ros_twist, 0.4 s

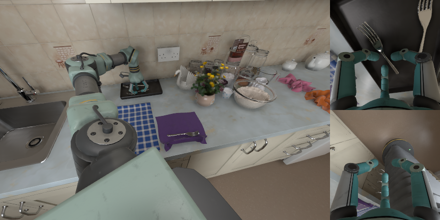R 356 -170 1020, 0 0 -100, -100 0 0, 37, tips 0 -26 147, 23 13 146, -24 14 147. L 308 715 922, 0 -1 -100, 16 99 -1, 30, tips 0 23 133, 20 -11 132, -19 -12 133. Base. Head 55 45. Camera 71 69 1413, 40 58 -71, 82 -57 0

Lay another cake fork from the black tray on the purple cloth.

right_twist: {linear: {x: 0.000, y: 0.000, z: 0.000}, angular: {x: 0.00, y: 0.00, z: 0.00}}
right_gripper: {position: 0.037}
right_thumb: {thumb_x: 0.000, thumb_y: 0.000, thumb_z: 0.000}
right_index: {index_x: 0.000, index_y: 0.000, index_z: 0.000}
right_middle: {middle_x: 0.000, middle_y: 0.000, middle_z: 0.000}
left_twist: {linear: {x: -0.001, y: 0.001, z: -0.010}, angular: {x: 0.00, y: 0.00, z: 0.00}}
left_gripper: {position: 0.030}
left_thumb: {thumb_x: 0.000, thumb_y: 0.000, thumb_z: 0.000}
left_index: {index_x: 0.000, index_y: 0.000, index_z: 0.000}
left_middle: {middle_x: 0.000, middle_y: 0.000, middle_z: 0.000}
cmd_vel: {linear: {x: 0.000, y: 0.000}, angular: {z: 0.000}}
head: {pan: 0.00, tilt: 0.00}
